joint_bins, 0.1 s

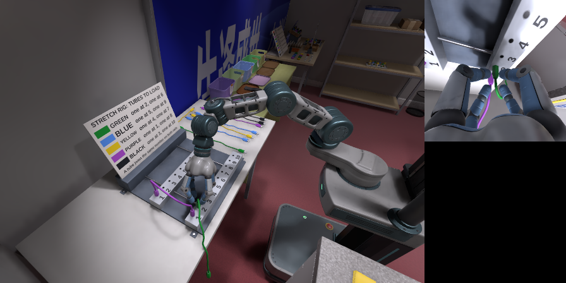R joints 14 -43 55 57 -48 49 -80, 593 366 895, -13 48 -87, -84 40 35, 34, tips 0 -26 157, 26 0 157, 0 27 157, -27 0 157. Torso joints 559. Base. Camera 384 711 1515, 31 -69 -66, -91 -42 1

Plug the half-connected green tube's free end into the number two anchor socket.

129 128 127 129 127 129 128 54 128 128 128 128 128 128 128 128 128 128 128 128 128 128 128 128
